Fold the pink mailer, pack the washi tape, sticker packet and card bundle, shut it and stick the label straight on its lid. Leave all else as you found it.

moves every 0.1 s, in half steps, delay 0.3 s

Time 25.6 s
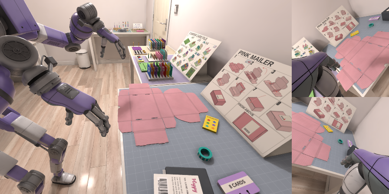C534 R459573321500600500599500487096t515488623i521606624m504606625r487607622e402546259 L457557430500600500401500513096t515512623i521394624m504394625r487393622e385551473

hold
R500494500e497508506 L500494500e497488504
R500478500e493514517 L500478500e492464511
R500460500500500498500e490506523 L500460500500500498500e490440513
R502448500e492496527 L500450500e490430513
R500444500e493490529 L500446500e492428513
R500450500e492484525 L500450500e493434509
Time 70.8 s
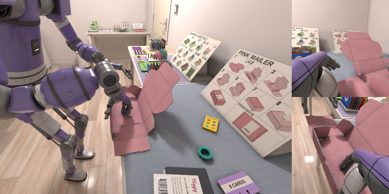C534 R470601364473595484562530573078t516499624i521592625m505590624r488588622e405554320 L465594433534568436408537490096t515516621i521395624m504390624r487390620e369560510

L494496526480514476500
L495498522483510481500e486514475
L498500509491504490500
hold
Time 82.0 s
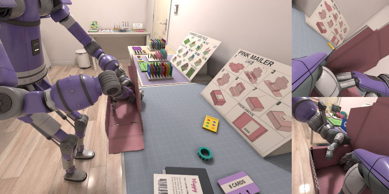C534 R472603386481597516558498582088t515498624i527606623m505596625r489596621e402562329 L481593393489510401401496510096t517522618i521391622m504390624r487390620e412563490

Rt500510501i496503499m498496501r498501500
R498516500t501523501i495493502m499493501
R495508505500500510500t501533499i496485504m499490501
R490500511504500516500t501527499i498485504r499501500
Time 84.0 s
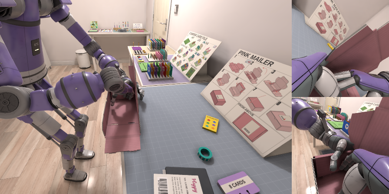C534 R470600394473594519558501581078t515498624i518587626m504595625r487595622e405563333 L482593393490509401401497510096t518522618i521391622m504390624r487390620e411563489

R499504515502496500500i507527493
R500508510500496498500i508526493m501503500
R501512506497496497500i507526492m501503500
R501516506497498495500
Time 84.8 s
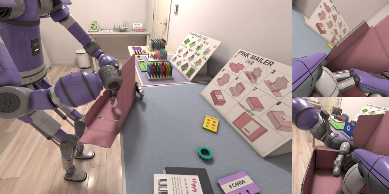C534 R469601395477596518558498582083t515498624i524595625m504596625r488595622e403563333 L482593393490511401401497510096t514522618i521391622m504390624r487390620e411563489

R510514479495502497500i501516494
R510520483495502497500i499511496
R509520488i497506497m499499500
Ri496503499r497501500
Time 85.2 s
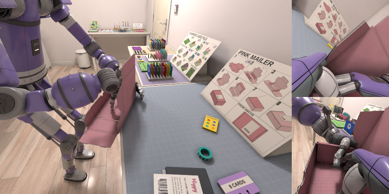C534 R469603391479597515556499583089t515498624i528608622m505596625r489595621e402563331 L482593393489511401401497510096t514522618i521391622m504390624r487390620e411563489

Ri495500500
Rt499501500i495496501m497498501r496501501
Ri495493502
Ri499489503m496498502r495502501 L490512494493506497500
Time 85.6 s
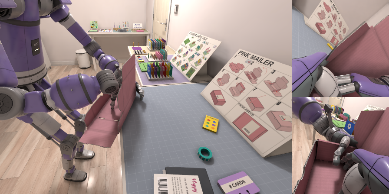C534 R469604390482597515555497583090t516498624i524609622m507596624r490595621e401563330 L482593393489510401401497511096t514522618i521391622m504390624r487390620e412563489

Rt499502501i501490503m496498502 L488510501493516497500
Rm495498502r494503501 L486510503494522499500
Ri500497500r494503500 L485510506496524499500
Rr494503500 L485512506495526497500t496501499
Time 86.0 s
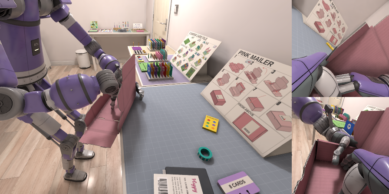C534 R470604391482597516555497583084t515498624i521598625m506596625r490594622e401563330 L481593393483510402401497517096t515521619i521391622m504390624r487390620e414561490

Rm495498501r494503500 L485512506495526497500t498500500m500501500
L483512508496528499500t498499500
L483514508496528499500t497499500
L487514505496520499500t495499500r500506502
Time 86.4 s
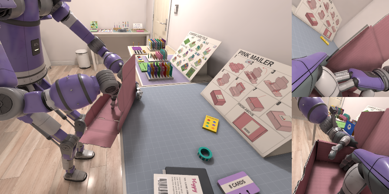C534 R469603391482597516555497583082t515498625i521595625m505595625r488595622e401563330 L478593395466510406406497534096t518520619i521391622m504390624r487390620e421557490

Rt500501499r494504499
Li500501500
Ri501500500 L492514500496504499500
Rm498497501
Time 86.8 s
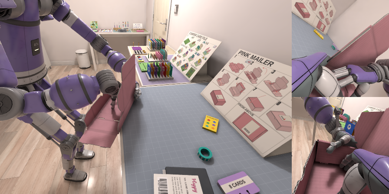C534 R469603391482597516555496583081t515499625i520595625m503596625r488595622e401563330 L476593397455509411411497545096t522516620i521391622m504391624r487395621e425555488

Rt500499500i501501500
R505510495
R504500501
R503496505497514505500m499497501
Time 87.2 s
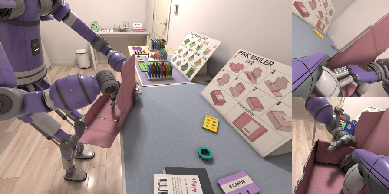C534 R469604390482597516555496583081t515499624i521594625m503596625r487595622e401563330 L476593397454510412411497546096t521516620i521391622m504391624r487396622e425554488

R502494510503526503500m500497501
R505494511504534501500r497503499
R506496509506536499500i500503500m502500500r498503499
R508496508506538499500m502502500
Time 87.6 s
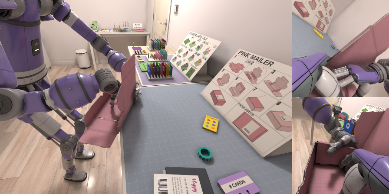C534 R468603392482597517562497578080t515498624i521593626m501593626r485596622e399564331 L476593396454510412411497546096t522517620i521391622m504391624r487396622e425554488

R508496506506540499500m502502499r498504499
R508498506507540496500i500504499
R507498504507540496500
R507498504508540498500
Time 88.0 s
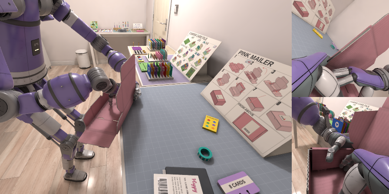C534 R468603396488596525580494560081t515498624i521594626m504594626r487596622e391568334 L476593396454510412411497546096t522517620i521391622m504391624r487396622e425554488

R508498506508538498500r497503498
R509500502504524499500 L496514499496496499500
R513500493502504500500i501504499 L498514499496492499500
R517500486500490500500r498503499 L499514496496488499500
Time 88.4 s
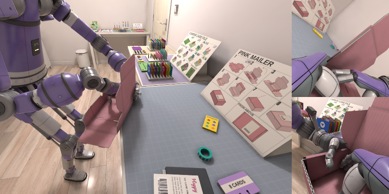C534 R468602398498595532593490536081t515498624i520594625m504595625r487596622e382572340 L476593396453510412411497546096t522517620i521391622m504391624r487396622e425554488

R523498482500484502500 L503514493496482499500
R523498482500482502500r498503500 L503514493496480499500
R523498482502482500500i502504500 L503514493495478497500
R525498482502480500500 L504514493495478497500
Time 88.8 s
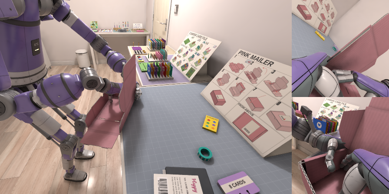C534 R470603397497595532591490540082t515498624i521595625m504595625r487595621e384571338 L478593395462510408408497538096t521518620i521391622m504391624r487396622e423556489

R525498482500480502500 L504514493496478499500
R525500484500480502500r497504499 L504514493496478499500
R525500486500482502500 L504514493495478497500
R524500488500486502500r496504499 L502514491495480497500
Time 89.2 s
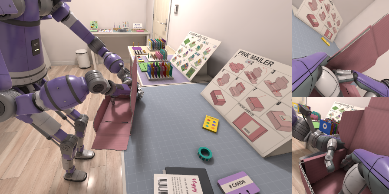C534 R473602394492595531584489553082t515498624i521595626m504595625r488595622e391567333 L481593394476510403403497523096t521518620i521391622m504391624r487396622e418559490

R522500489500488502500i501503499 L502514491495484497500
R517500492500492502500 L499514494495490497500
Rr495504499 L495514495
hold
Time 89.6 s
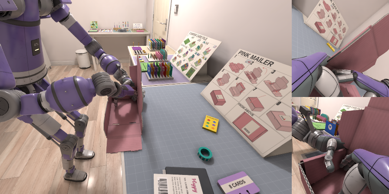C534 R476602392488595530576489564082t515498624i521595626m504595625r488595622e397565332 L483593393490510401401497510096t522518620i521391622m504391624r487396622e413563488

hold
R506500507500504502500i500502500
R500498516500508502500
R497500523501508504500i501503500
R494500526501506504500i503505500
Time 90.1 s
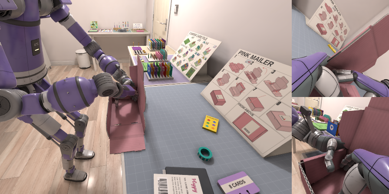C534 R476603392488595530575489565082t515498624i521595625m504595625r488595622e397565332 L484593393491509401400497509096t521518620i521391622m504391624r487396622e412563488

R494502528i503507499
R495502532i506508499r499505499
R494504534i508510499
R492504535i509512499
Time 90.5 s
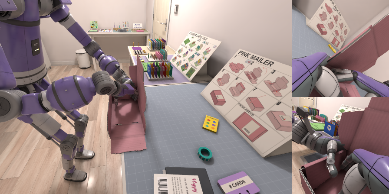C534 R475602395490594531580489559079t515498624i516590626m504595625r484595622e396566333 L484593393492510401400497508096t522518620i521391622m504391624r487396622e412563488

R493504530500492502500i511514498r500505499
Ri512515498r502506499
Ri514517498r503506499
Ri515518498r502506499
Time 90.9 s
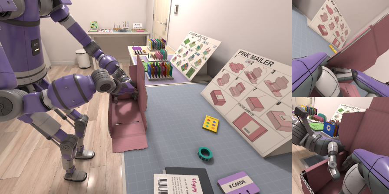C534 R475601397491595531581489558078t515498624i514588626m504595625r484595622e395567335 L484593394493510401400497507096t522518620i521391622m504391624r487396622e411563489

Ri516519497r502505499
Ri517520497
Ri517521496
Ri518522495r500503499
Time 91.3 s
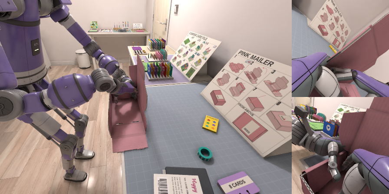C534 R475602397491595530581489557079t515498624i515588626m504595625r487597622e395567335 L484593394493510401400497507096t522519620i521391622m504391624r487396622e411564489

Ri519522495
Ri519523494
Ri518523494r500502500
Ri519524494
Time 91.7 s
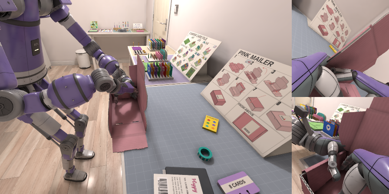C534 R475602397491595530581489557079t515498624i517590626m504595625r488597621e395567335 L484593394493510401400497507096t523519619i521391622m504391624r487396622e411563489

Ri520524493r499501500
Ri520524493r499500500
R494502528i520524492
Ri521524492r499499500
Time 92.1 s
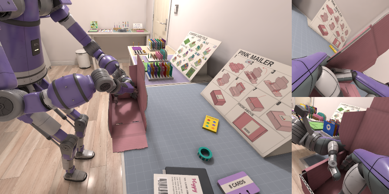C534 R475602397491595530581490558080t515498624i519591626m504595625r488598621e395567335 L484593394493510401400496507096t523519619i521391622m504391624r487396622e411563489

Ri521525492
hold
hold
Rr500499500 Lr500494498
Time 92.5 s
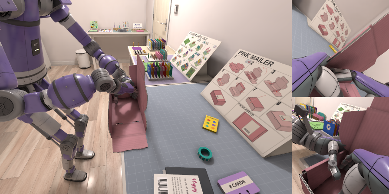C534 R475602397491595530581490558080t515498624i521592625m504595625r488596621e395567335 L484593394493510401400496507096t524519619i521391622m504391624r487396622e411563489

Ri516521492
hold
R496492526504490501500i515521492
R496490528i514522492
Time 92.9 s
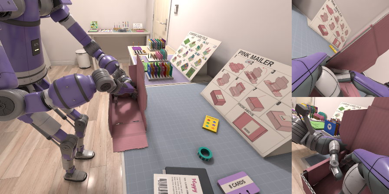C534 R475603398490595529581491558082t515498624i524595626m504595625r487596621e396567335 L484593394493510401400497507096t523519619i521391622m504391624r487393621e411563489

R495486530i514522492
R495484530506488499500i513522492
R497482530
R497482530506488499500
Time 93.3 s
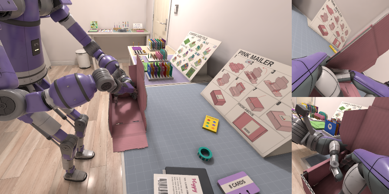C534 R475602398489595529581492559082t515498624i522595626m504595625r487595621e396567335 L484593394493510401400497507096t523519619i521391622m504391624r487390620e411563489

Rr500501500
Ri518520493
hold
hold
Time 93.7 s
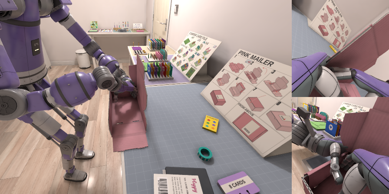C534 R475601399488595528580492560083t515498624i519597625m504595625r487594622e397567336 L484593395493510401400497506096t524519619i521391622m504391624r487390620e411563489

R495496524504488499500i519519494r500501500
R497502521500486502500r500502500
R499508521497484503500i520518494
R498512519495486503500
R496514511497488505500i519517494 Lr500506502
R496512501499488504500i518516494
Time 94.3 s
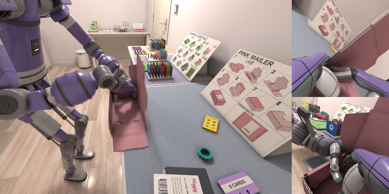C534 R475601399488596526579494561083t515498624i520597625m504595625r488595622e399566335 L484593395493510401400497506096t523519619i521391622m504391624r487390620e411563489

R496510493499486504500r498502499
R495506489499484504500i515512495r498502499 Lr500495499
R493504489497474505500i511507496
R490502490497464505500i509503498
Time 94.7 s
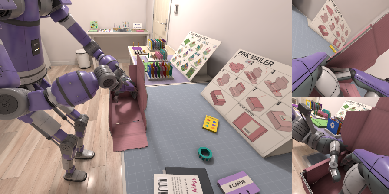C534 R475602397487597523577495564085t515498624i526602624m504595625r488596622e399565334 L484593395493510401400497506096t523519619i521391622m504391624r487395622e411563489

R486502491497462505500i507498500
R486506491499464502500i505497501r499500500
R491514496498476500500i503497501r500499500
R496520499498488499500i501497501
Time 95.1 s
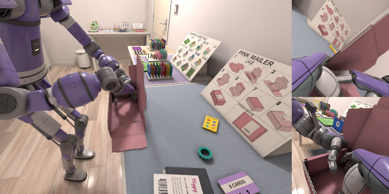C534 R474603392482597518566498575088t515498624i528606622m504595625r487597621e403562331 L483593394493510401400497507096t523519619i521391622m504391624r487390620e411564489

R496520501i499497501r501499501
Ri498497501
R496518499i495496501
Ri493496500m499502501r501500501
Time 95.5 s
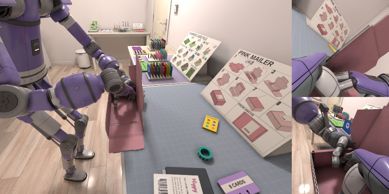C534 R473604391482597515556498583084t515498624i530601624m504594624r487596621e404561331 L483593393492510401400497508096t523519619i521391622m504391624r487390620e411564488

Ri494497500 L498512492t493498501i500501501
Rr502500501 L497504497493504496500t493491503i500504502m500503501
Rt500500501m499503502 L496496499491506496500t493484504i499509503m500505501
L497488505489506496500t494483504i499509503m500505501
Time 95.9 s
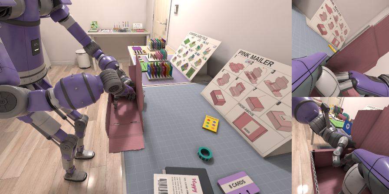C534 R473604392483597515555497583081t515498624i523596625m504594625r487595621e404562330 L483593393492510401400497508096t523519620i521391622m504391624r487390620e411564488

L502482510488508494500t493505498i500495498m500497499
Rm499504501 L510482518491506496500t495513497
L511490514t498512497
Rm498505501 Lt500503499
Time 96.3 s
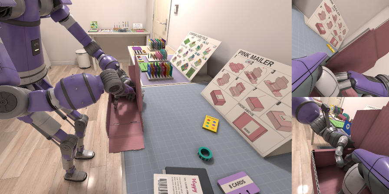C534 R473604392483597515555497583081t515499625i522595625m505593625r488596622e404562330 L482591394488505401401498512090t517503624i521400625m504396625r487390620e412563489

Rr499500500 L502502501t501500500
Rt499500499
R502500500500500500500m499506501 L502500500
Rr499499500
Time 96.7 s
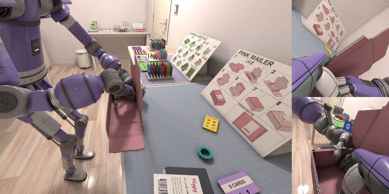C534 R473604392482597515555497584081t515499625i522595625m504594625r488596622e404561330 L484589396486502401401500514096t514516621i521391622m504391623r487390620e413562489

Rm500503500
R500502500m500498499
Rm500497499
Rm501496500 L499502504
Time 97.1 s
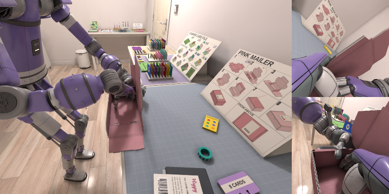C534 R473603392483597516555496583083t515499624i522595625m503599626r487595622e404562330 L484588396486502401401500514096t515516621i521391622m504391623r487390620e413562490

R497510497497500503500 L502502534511492502500
R492518494496500507500r501500500 L504502571521484503500
R492520494496500507500 L498506581525480502500
Rr500499500 L492508570527478502500t500498501i500501501m500501501r500504501
Rm499497501 L483508561529478501500t500493503i500506503m500507502r500510501
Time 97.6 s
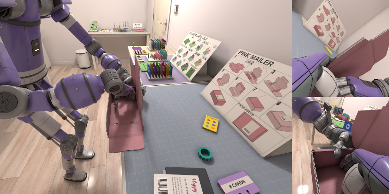C534 R473604391482597515555497584082t515499624i522595625m504597625r488596622e405561330 L484589401490508401400499510096t515516621i521391622m504391623r487390620e410560497

Rm499496501r499498500 L472504556529482500500t500489503i500512503m500511502r500513501
Rt501499500 L446494541529490493500t500489502i500512502m500511501r500512500
Rm498495501 L418484525532502488500i500506500m500505500r500505500
Rr499498501 L405480516534508488500t500496500i500504500m500505500r500503500
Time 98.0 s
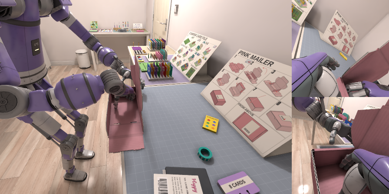C534 R473604391482597515555497583082t515499624i522595625m505598625r488597621e405561330 L482591417506528404400497493096t515512623i521394624m504395625r487397621e402555510

Rt501500501m498494502r499497501 L400480513532508488500t500497500i500502500m500501500e465452553
Rr499497501 L402480512532508488500t500487501i500508501m500504500e468452547
R493520496m499494502 L408480511532510488500t500498500i500501500m500501500
Rm499493501 L427482505531514491500t500491500i500505500m500504500
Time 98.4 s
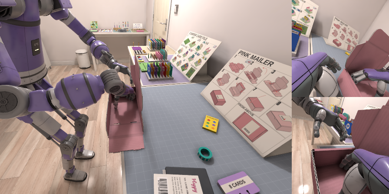C534 R473604391482597515555497584083t515498624i522595625m504597624r488597621e405561330 L464588423509551414400507494082t515502624i521405625m504404625r487406621e392546522

L454484496530516495500t500505499i500498499m500501500
L485488487531518499500
L504490481531520503500
Rm499492501r499497501 L515492476530522505500
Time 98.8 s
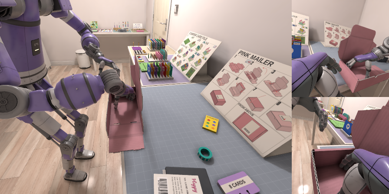C534 R473604391482597515555497584083t515498625i522595625m504597625r487596622e405561330 L446585426508569428401516504069t515493625i521410626m504408625r487406621e390538529

L519494475528524506500
Rt501501499 L523494474528524506500
L523492474528522506500
L523492474530522505500e577486462
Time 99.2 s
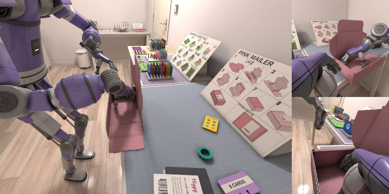C534 R473604391482597515555497584083t515498625i522595625m504597625r487596622e405561330 L446583423497584445403511522077t515499624i521408625m504407625r487406621e404536525

Rm499491502 L523494476530522503500e576482458
L525494474528522504500
Rt499499500r500497500 L523494474528522506500
Rm499491501 L523494474530522505500
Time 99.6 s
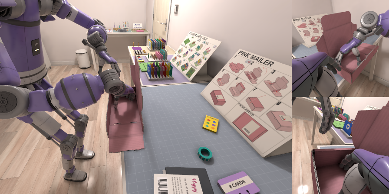C534 R473604391483597516555496584082t516499624i522595625m504597625r487596622e404561330 L450582418486593466408501540077t515499624i521408625m504407625r487406621e421533517

Rr500498500 L521496475528522506500
L517506477524518505500
L514518480519514502500
Rt500500501m499490501 L509526488511508502500
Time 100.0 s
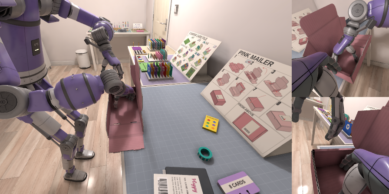C534 R473604391483597516555496584082t515498624i522595625m504596625r487594622e404561330 L455581414479597490416487553077t515499624i521408625m504407625r487406621e435529505

Rr500500501 L505528497
Rr500501500 L500526500
L498526500
L499530502m500497501
